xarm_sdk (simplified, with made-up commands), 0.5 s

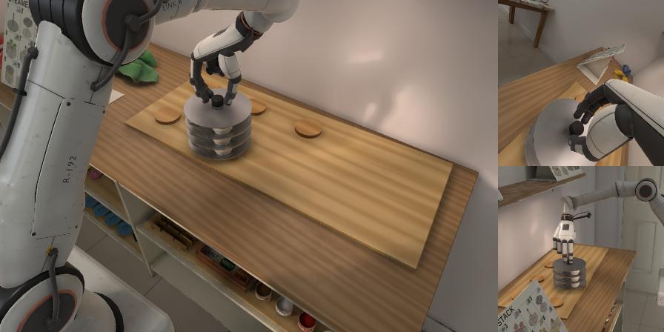R 644 136 1016, 1 0 -100, -18 98 0, 36, tips 21 38 176, 34 95 178, 9 95 178, -14 57 94, -30 56 85. Base. Camera 55 -348 1514, 60 39 -70, 55 -83 1
arm.set_servo_cartesian([644.4, 136.5, 1016.4, -179.9, 0.7, -169.6])
arm.set_gripper_position(221)
arm.move_thumb(21.1, 38.3, 176.3)
arm.move_index(33.7, 95.2, 178.2)
arm.move_middle(9.1, 95.0, 177.7)
arm.move_ring(-14.1, 57.3, 93.6)
arm.move_little(-30.1, 55.6, 84.7)
base.move(0.0, 0.0, 0.0)

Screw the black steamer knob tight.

arm.set_servo_cartesian([644.1, 135.1, 1015.1, -179.9, 0.1, -171.2])
arm.set_gripper_position(163)
arm.move_thumb(21.2, 42.3, 176.3)
arm.move_index(33.7, 89.2, 178.2)
arm.move_middle(9.1, 90.0, 177.7)
arm.move_ring(-14.2, 57.3, 93.7)
arm.move_little(-29.7, 55.7, 84.7)
base.move(0.0, 0.1, 0.0)
